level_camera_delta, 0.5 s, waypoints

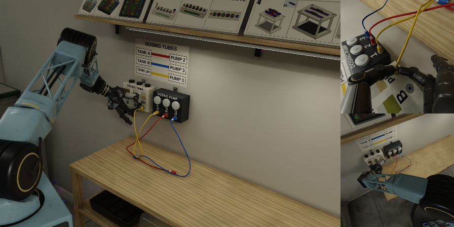R -137 576 1500, 86 51 10, -50 76 41, 6, tips 0 -17 160, 30 95 176, 0 12 161, -30 95 176. Base. Camera 1632, 2 37 93, 100 -5 0

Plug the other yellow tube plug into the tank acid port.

R508500508501499499494t500517488i500500500m500474483r500500499 B500500500
